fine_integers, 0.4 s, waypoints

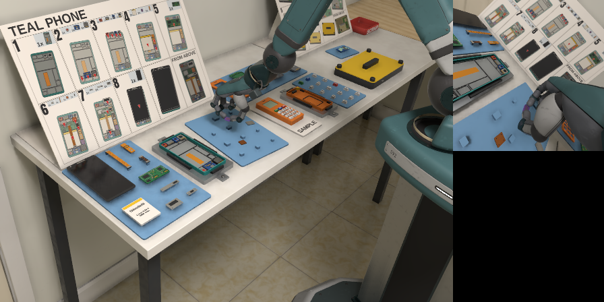R 310 -427 852, 0 0 -100, 48 -88 0, 4, tips 18 33 106, 19 60 108, 6 44 65. Base. Camera 857 485 1507, -42 -70 -58, -88 47 7
31046,-42723,85166,-30427,-7777,10,403,1754,3305,10634,1852,5968,10835,638,4448,6483,0,0,0

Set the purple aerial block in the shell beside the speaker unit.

31094,-42734,85146,-30430,-7775,18,10,1761,3686,10446,1908,5608,10666,639,4450,6473,-4,0,1240
